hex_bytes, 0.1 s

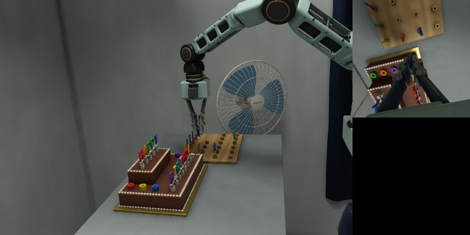R 50 389 1210, 0 100 0, 96 0 -27, 6. Base. Camera 539, -2 27 96, 100 8 0

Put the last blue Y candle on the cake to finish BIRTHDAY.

7677C582B800800800FF6800800800
